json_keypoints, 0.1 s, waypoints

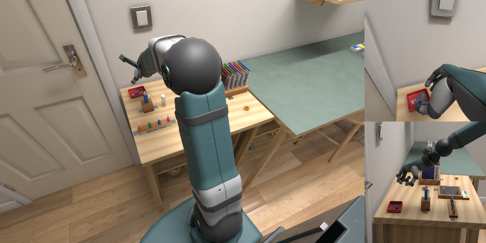R 709 -48 930, 40 43 -81, 68 -73 -6, 11, tips 18 29 106, 18 65 107, 6 44 74. Camera 7 132 1424, 56 -35 -75, -53 -85 0
{"arm": {"points": [661.0, -100.5, 1027.1, 698.7, -37.1, 931.2, 719.5, -59.7, 929.3], "thumb": [17.6, 28.7, 106.4], "index": [17.6, 65.5, 107.4], "middle": [6.1, 43.6, 73.8]}}

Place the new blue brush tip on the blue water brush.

{"arm": {"points": [603.4, -87.9, 1055.9, 620.9, -39.0, 946.6, 646.0, -57.6, 946.7], "thumb": [17.6, 28.9, 106.7], "index": [17.4, 65.6, 108.3], "middle": [6.6, 43.2, 73.6]}}
